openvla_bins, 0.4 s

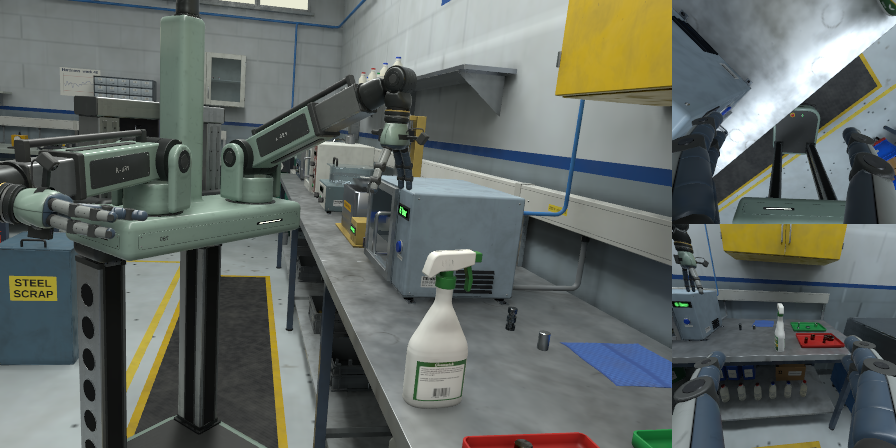R -324 -7 770, 99 15 9, 7 10 -99, 126, tips 0 -75 146, 12 74 147, -12 74 147. L 132 -93 1218, -7 98 19, -58 12 -80, 126, tips 0 75 145, 12 -74 147, -12 -74 147. Camera 457, 7 -98 -19

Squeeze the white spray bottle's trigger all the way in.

176 128 138 183 113 183 255 128 128 128 128 128 128 128 128 128 128 128 128 128 128 128 255 128 128 128 128 128 128 128 128 128
